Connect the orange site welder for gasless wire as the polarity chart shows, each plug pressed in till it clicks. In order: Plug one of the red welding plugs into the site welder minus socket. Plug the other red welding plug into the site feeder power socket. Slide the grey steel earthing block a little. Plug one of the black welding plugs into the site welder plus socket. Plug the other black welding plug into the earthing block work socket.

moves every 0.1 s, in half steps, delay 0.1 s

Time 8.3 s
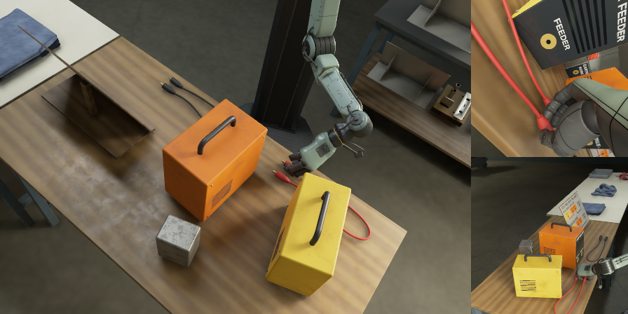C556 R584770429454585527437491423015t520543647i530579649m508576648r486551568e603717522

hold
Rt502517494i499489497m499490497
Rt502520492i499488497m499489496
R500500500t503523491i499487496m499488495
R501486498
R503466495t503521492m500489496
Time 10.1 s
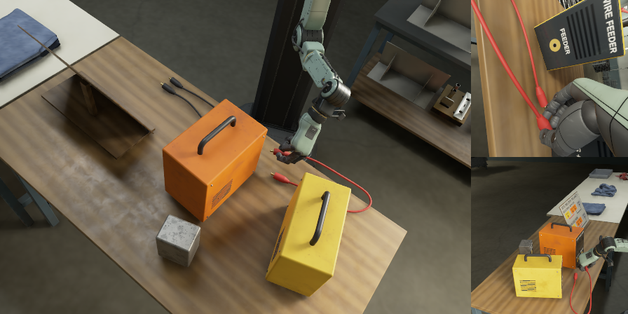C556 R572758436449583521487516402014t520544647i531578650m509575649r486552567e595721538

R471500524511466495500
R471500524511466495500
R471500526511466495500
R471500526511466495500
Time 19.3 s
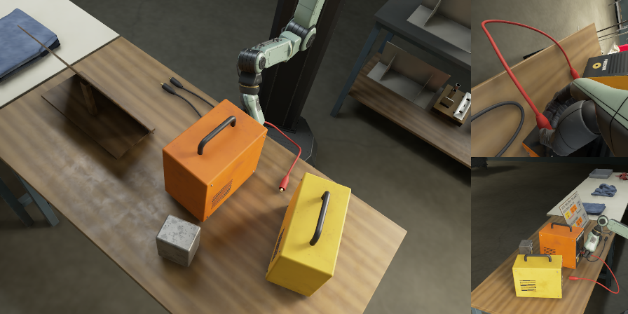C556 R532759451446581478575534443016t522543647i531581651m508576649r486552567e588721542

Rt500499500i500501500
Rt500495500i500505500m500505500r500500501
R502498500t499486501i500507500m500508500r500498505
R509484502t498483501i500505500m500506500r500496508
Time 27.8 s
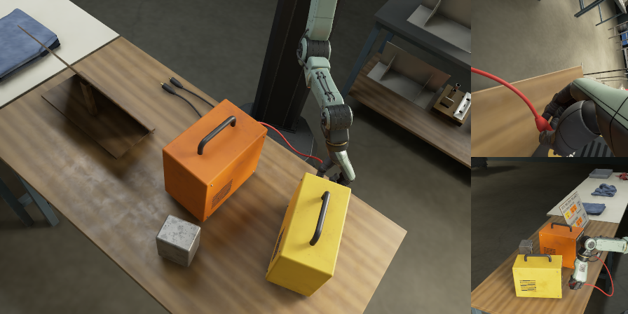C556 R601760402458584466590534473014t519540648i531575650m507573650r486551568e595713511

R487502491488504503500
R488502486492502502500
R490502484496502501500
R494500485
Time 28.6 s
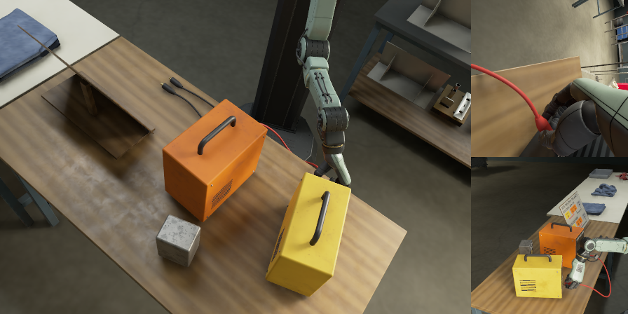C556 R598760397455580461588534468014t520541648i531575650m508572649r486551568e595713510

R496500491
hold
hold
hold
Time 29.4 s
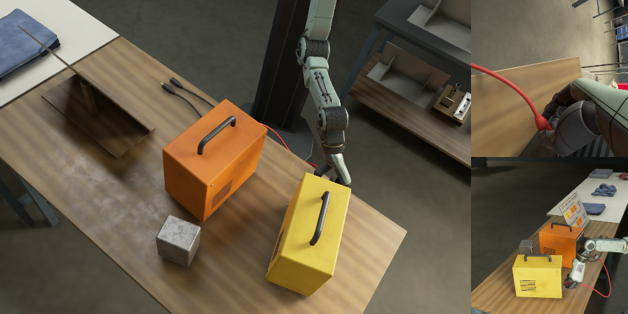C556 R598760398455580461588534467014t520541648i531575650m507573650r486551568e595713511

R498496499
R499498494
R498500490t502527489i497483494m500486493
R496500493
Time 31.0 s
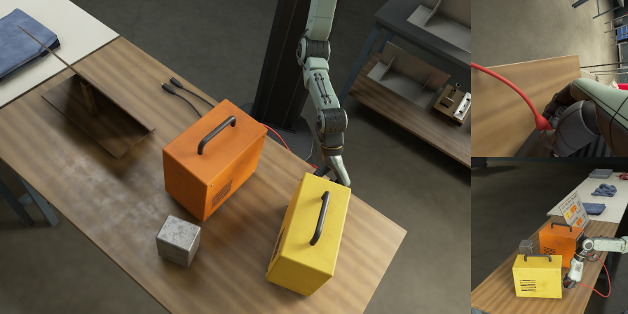C556 R597759395456581461589534468014t520541648i531576650m508574650r486551568e594712507

R485498481
R486500483
Rt502527489i497483494m499486493
hold
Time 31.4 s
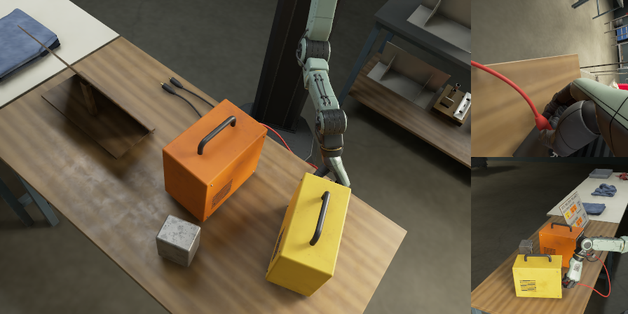C556 R597759394456581461589533468014t521542648i531576650m508574650r486551568e594712506

hold
R492500492t501514496i499491498m499492498
R495500495t500499500i500499500m500499500
R498502500i499500500m500501500
R500502502t500499500i499500500
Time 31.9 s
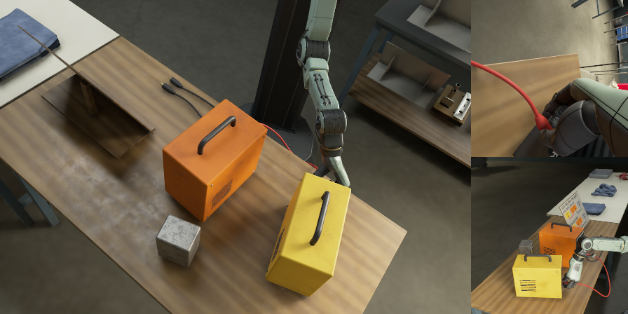C556 R596759394455581461589533468016t521541648i532578651m509575650r486551568e594712507

R500502502t500499500i499500500m500501500
Rt500499500i500500499m500501500
Rt500494500i500504499m500505500r500500501
R500498502t500488500i500508499m500509500r500498505
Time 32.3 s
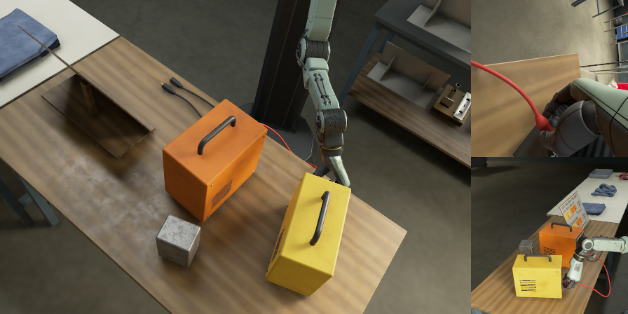C556 R596759395455580461588534467019t520540648i531579651m509576650r486551568e594712508

R508482506t499489501i499508499m500510500r500499506
R517464512i500503500m500505500r500499506
R527446516i500499500r500499506
R533434519501500498500m500499500r500499505
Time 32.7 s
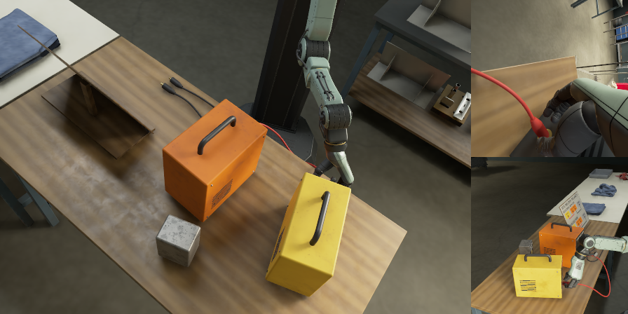C556 R599754397455580461588533467039t520528649i531586650m509586650r486550574e595712508

R538432511505498486500r500499504
R538438503508496475500
R532442496509494471500
R531446492510494467500r500500501
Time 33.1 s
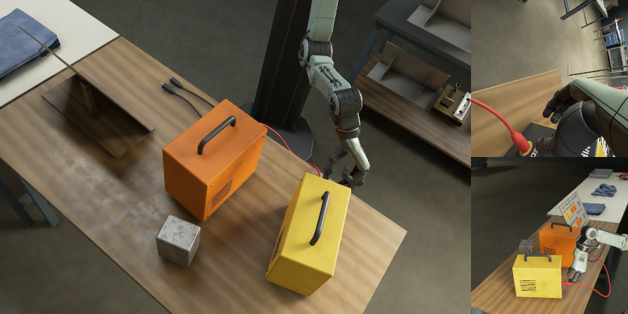C556 R608740399466586463593523471038t519528649i531585650m509585650r486549579e596711506

R529446491512494464500
R527448491512492466500
R524448490512492466500
R524448488512494466500
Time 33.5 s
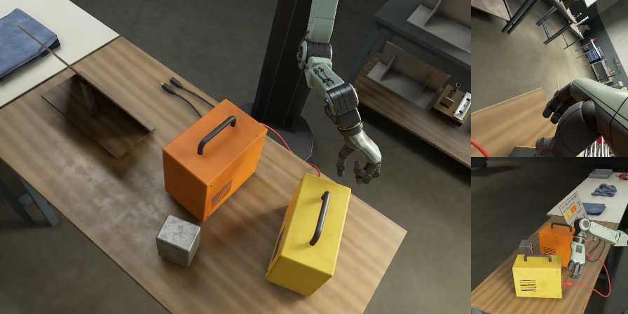C556 R615728397491595469597502477038t519528649i531585650m509585650r486549580e593707497

R521448486515496468500
R520450489519496469500
R520450489521494470500
R520450491522494474500
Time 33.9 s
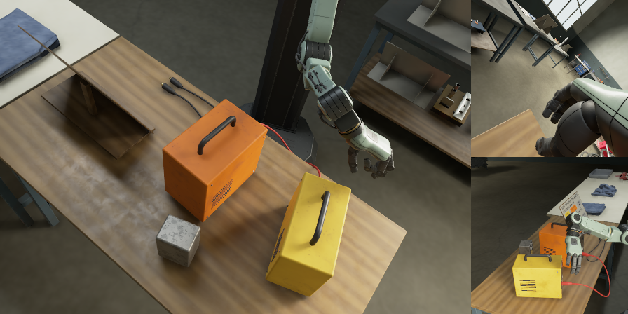C556 R621717395515597481596481479038t519528649i531585650m509585650r486549580e589700488

R520450491525496477500
R523448492528494479500
R523448492530494480500
R523448492531494482500
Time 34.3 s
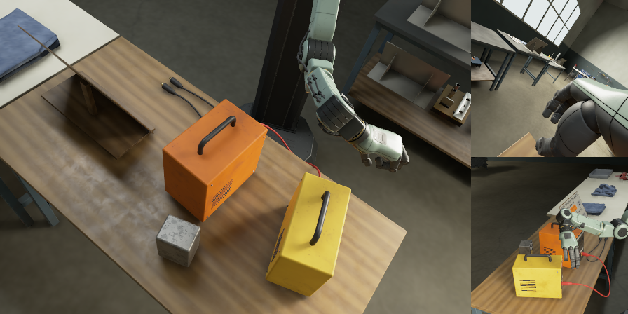C556 R628704394534594504592468478038t519528649i531585650m509585650r486549580e587688475

R523450492529494483500
R521454495525496484500
R517462496519498487500
R512472497514498490500
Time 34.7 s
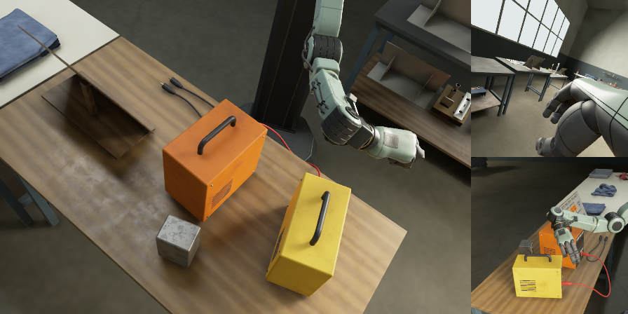C556 R632695394543587522589462475038t519528649i531585650m509585650r486549580e587679468

R506486499509498496500
R502496500
hold
hold
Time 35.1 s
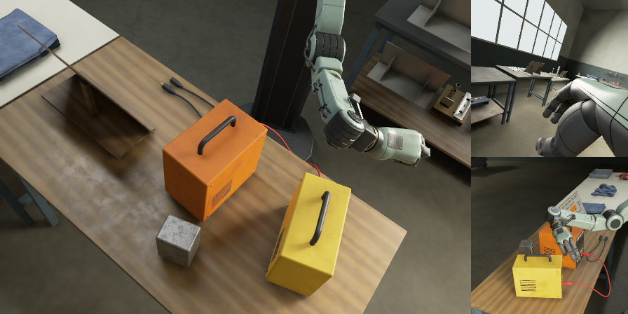C556 R634692394546585528588461473038t519528649i531585650m509585650r486549580e587675465

B502500498
B506500492
B512500485
B519500478
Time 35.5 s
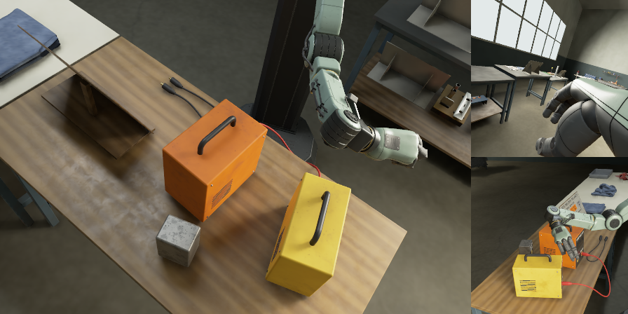C556 R630692392546585526588461472038t519528649i531585650m509585650r486549580e585675464

R495502497 B525499471
B530499464
B536499459
R497500499 B540499452
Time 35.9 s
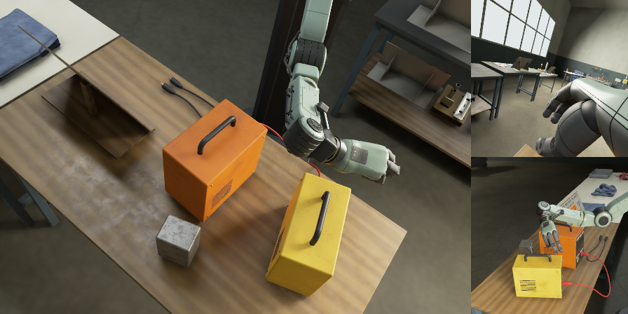C556 R607692378549585521584461463038t519528649i531585650m509585650r486549580e572676456

B544498445
B547498440
B549497438
B550497435
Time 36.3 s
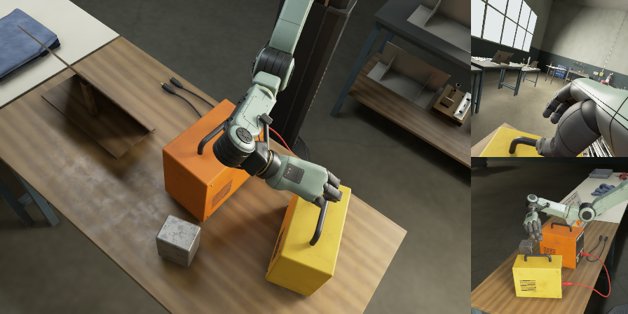C556 R567692360552585513577461449038t519528649i531585650m509585650r486549580e547675444

B551497435
B551497435
B550497436
B548497439
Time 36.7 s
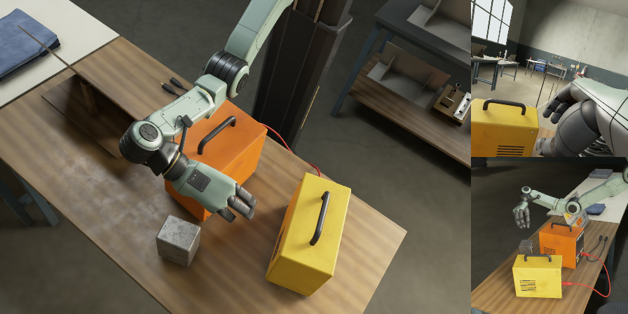C556 R518692350553585502565461434038t519528649i531585650m509585650r486549580e516675435

R500498503 B546497442
B542498447
B538498453
B533498457
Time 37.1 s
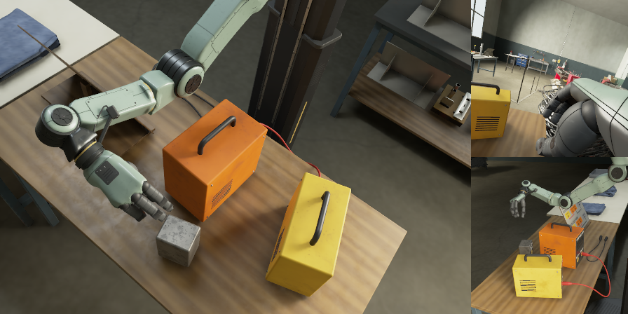C556 R470692349553585492551461423038t519528649i531585650m509585650r486549580e480675434

B528498464
B522499473
R504498500 B516499481
B510499488
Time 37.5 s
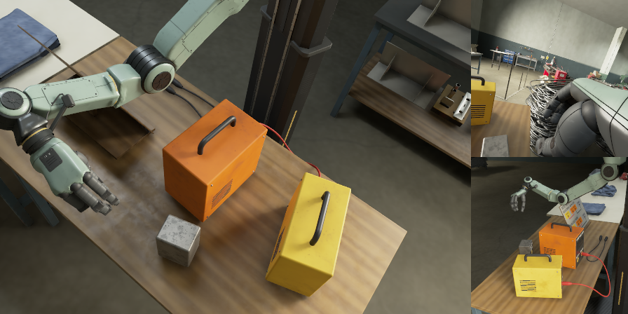C556 R449692352552584487544461419038t519528649i531585650m509585650r486549580e467675435

R508498498
R505498499
hold
hold
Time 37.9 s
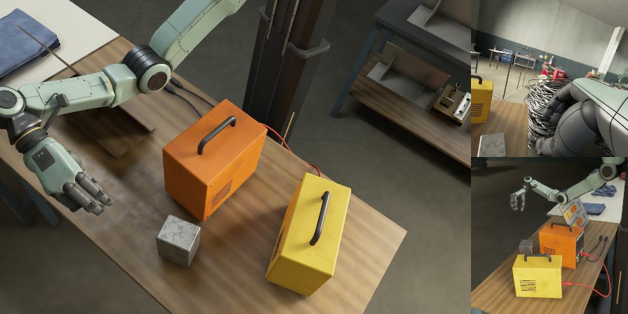C556 R447692352552585487543461419038t519528649i531585650m509585650r486549580e464675435

hold
hold
hold
hold
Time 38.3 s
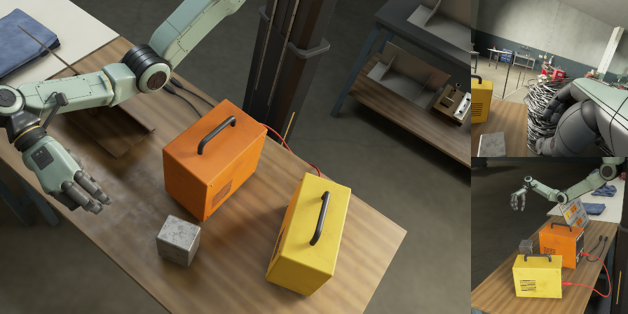C556 R446692352552585487543461419038t519528649i531585650m509585650r486549580e464675435

R506518501504502500500t500502500i500498500m500498500 B500500500
R513540501508504498500t500505500i500495500m500495500
R521562501513504498500t500505500
R524578503515506498500t500505500i500495500m500495500
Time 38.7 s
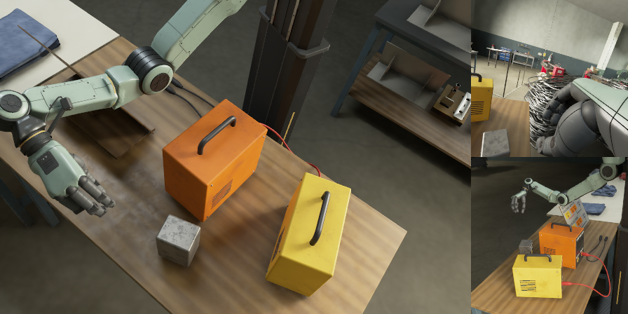C556 R448698352552585489541464416032t520531649i531582650m509582650r486549580e466677436

R528588503517508499500t500505500i500495500m500495500
R530592504519508500500t500504500i500495500m500495500
R530594504522508499500t500504500i500495500m500495500
R528594507520510498500t500505500i500495500m500495500
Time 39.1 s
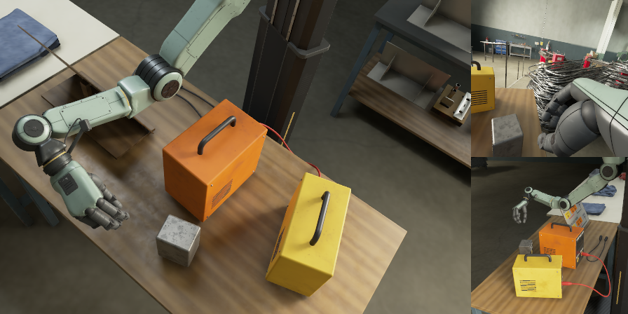C556 R454718353553585499536476410021t520536649i531576650m509576650r486549580e472685437

R526594511519510500500i500495500m500495500
R526594515520510498500t500505500i500495500m500495500
R526590523517510494500t500505500i500495500m500495500
R528586528512510491500t500505500i500495500m500495500
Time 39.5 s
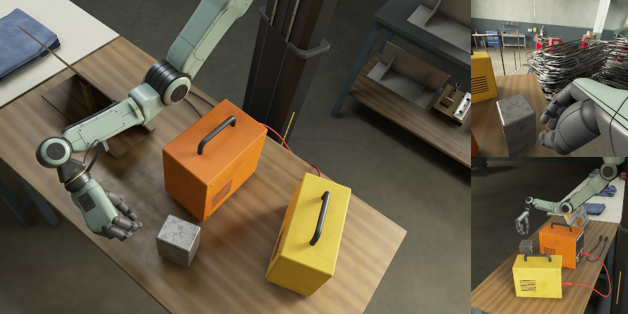C556 R461741357556582508528491404008t520542649i531569650m509569650r486549580e478692440

R529576529505510487500t500505500i500495500m500495500
R529564529502510485500t499505500i500494500m500495500
R526552527501508487500t499505500m500496500
R523542523500508488500t500504499i499497499m499498499
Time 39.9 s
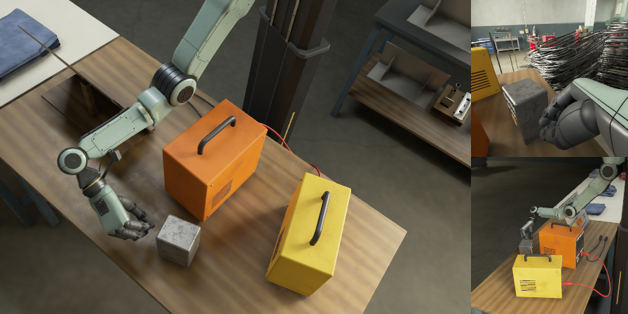C556 R468756364565575507520492402000t519548649i531563650m509563650r486549580e482697445

R521534519500506488500t501514495i498493497m499493497r500500497
R518530517501504491500t502519492i497491496m499490495r500500496
R508516510499504495500t503526489i497487495m499487494
Rt502517494i498491497m499492496r500500497
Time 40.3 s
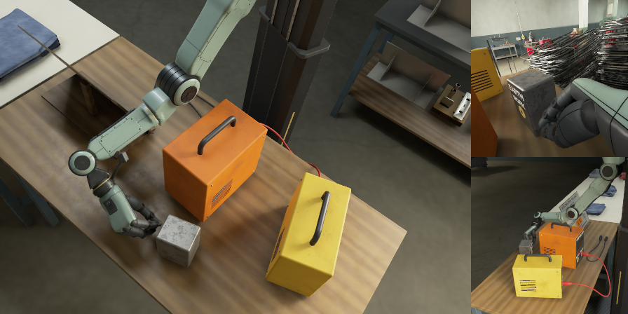C556 R472761367570571504516490402000t519552648i530561649m508561649r486549577e483700448

Rt501508497i499496499m499496499r500500497
Rt501500499i500501500m499500500r500500497
Rt501500499r500501497
hold
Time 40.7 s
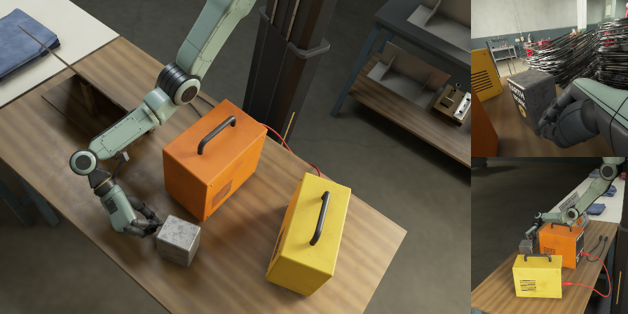C556 R472761367571571504515490402000t520550648i531562650m507561649r486549573e484700448

R501502498i500499500
R503518495502498501500
R504534489t500503500r500500501
R510534487
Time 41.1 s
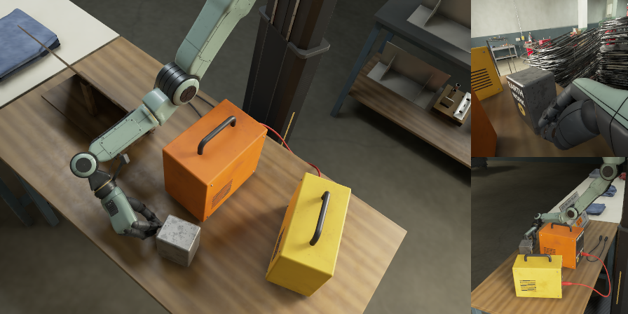C556 R472764366571571505516490402000t520550648i531562650m507561649r486550572e483699447

R516524489
R520512491i499498499
R522502494t500503499m501498499
R526500495t501503499m500499500
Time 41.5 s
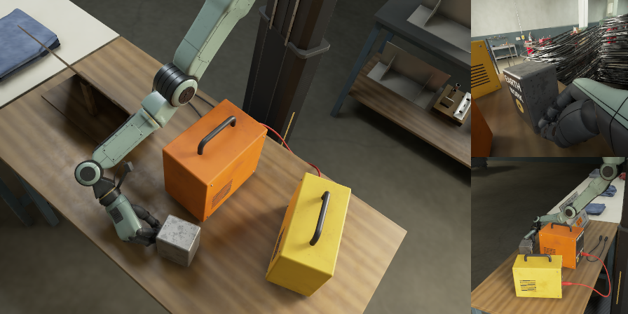C556 R475768364570571505516491402000t519550648i530560649m507562649r486550573e482697444

R535502495
R541504497t501504499i501503502m500499500
R551504496t502505498i502506502
R560504496
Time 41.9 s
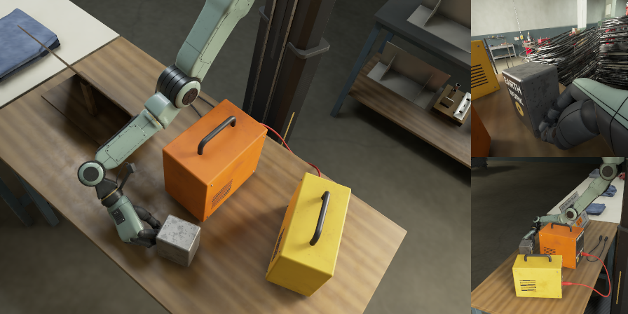C556 R477768362570572503515490402000t515544649i528550646m508561650r486550573e486700445

R565504496t504507498
R568506496t504508498i505514506
R569506494
R566506495t504509498
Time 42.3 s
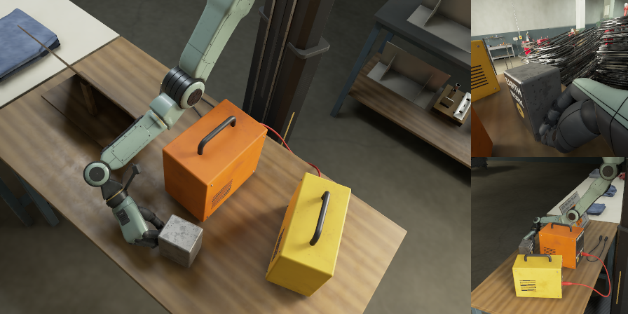C556 R480768361570572502513490401000t514541649i527546642m507554646r486550573e489703447

Rt504509498i506517507
Rm501507503
Rt504509498
Ri506517507
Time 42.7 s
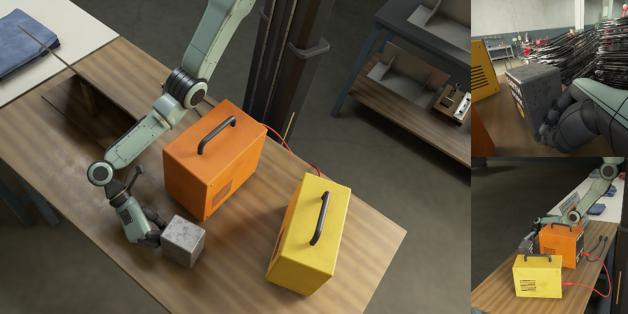C556 R482768361570571501513489401000t514541649i527547643m507554646r486550573e490704448

Rt503508498i506517507
Rm501507503
Rm500508503
Rt503507498i507517506
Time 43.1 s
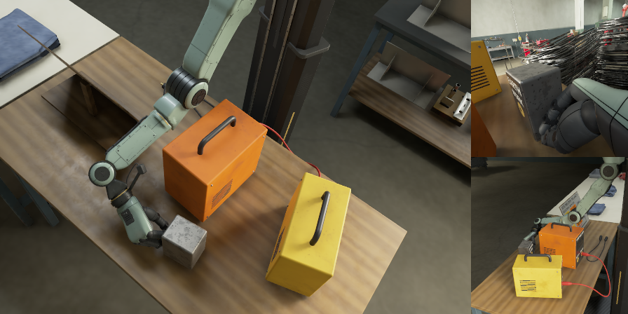C556 R483768361570571501513489401000t514541649i527547643m507554646r486550573e491704448

hold
R548506494502498497500i507518507
R553506492504502493500
R559506491502506492500t503507499
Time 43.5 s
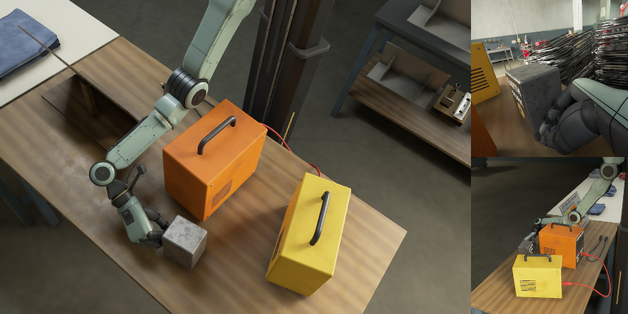C556 R483768361573569499509489401000t514541649i527547642m507554645r486550573e492705449

R563506488503508490500i508519508m500509505
R564506487503506490500t503506499m500510505
R565506485503504490500t503507498
R566506483504502493500i509521509
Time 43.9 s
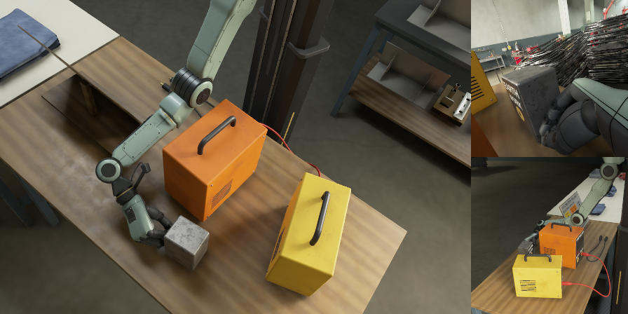C556 R485768361576564492499488401000t513540649i526545641m507553645r486550573e495708452

R566506483t502507499
R563506484
Rm500512505
hold
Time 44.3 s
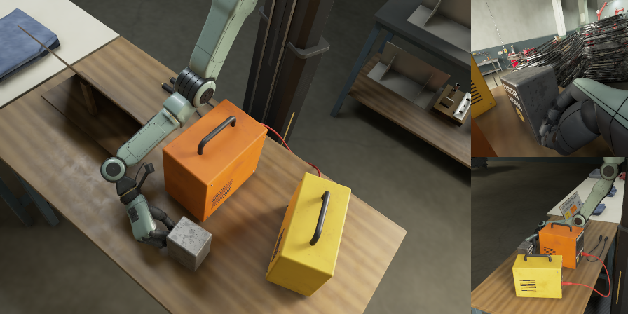C556 R488768360577562490496488401000t513540649i526545640m506552644r486550573e497709454

hold
Ri509521509m500512506
hold
Rm500512506
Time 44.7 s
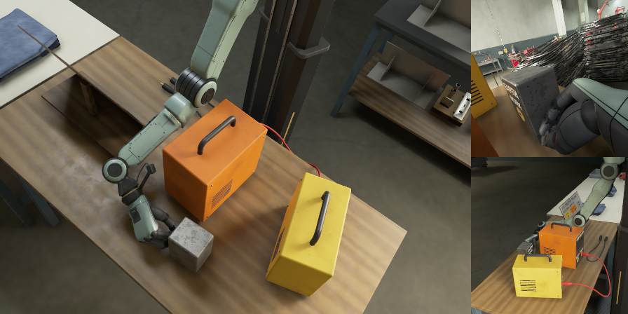C556 R489768360578562490496489401000t513540649i527546641m506553644r486550573e497709454

hold
hold
R546506485m500512506
R550506483
R551506481
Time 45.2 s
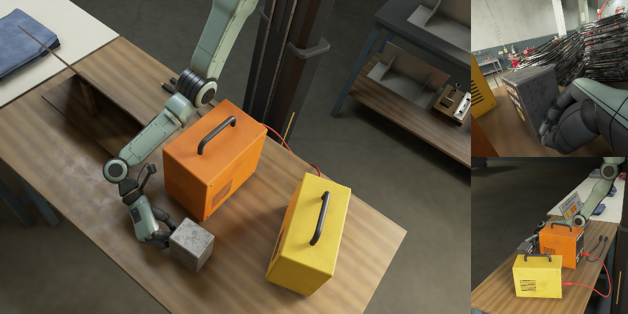C556 R489768360578562490496489401000t513540649i527546641m506553644r486550573e498709454

R551506481m500513506
hold
R547506484
hold
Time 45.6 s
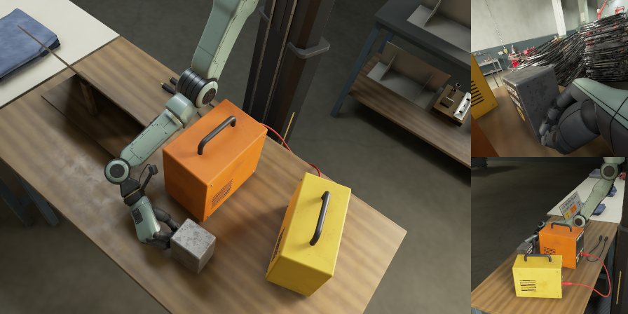C556 R490768359578562490496489401000t513540649i527546641m506553644r486550573e498710454

hold
hold
R519504495502494501500
R498498503m500514506
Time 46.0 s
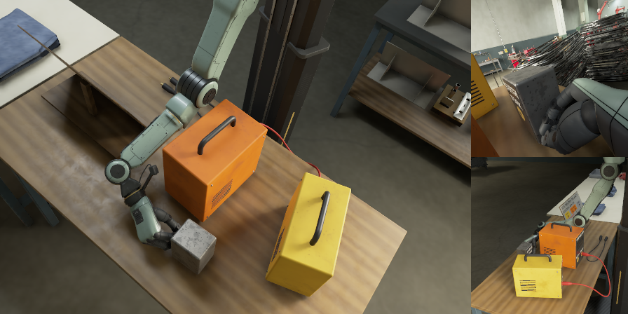C556 R490768360578562490497489401000t514542649i528549642m506556645r486550573e498710454

R481482505
R465460505501498503500m499508504
R458440500t502507498i503508503m500499500r500500501
R462432501501498503500t504518493i498495498m500491496r501500500
